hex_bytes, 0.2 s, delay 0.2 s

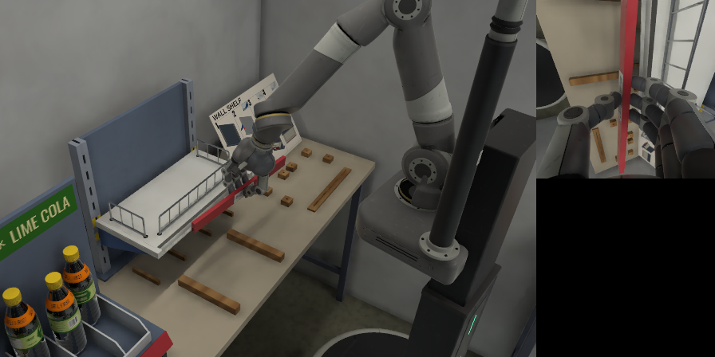R -40 902 1199, -26 94 21, -75 -34 57, 8, tips 0 -18 176, 30 14 178, 0 14 178, -30 14 177. Base. Camera 1159, 2 59 81, 100 -3 0

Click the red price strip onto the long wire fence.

9518ED89878C8347A5FFF800800800800800800800800800800800800800800800
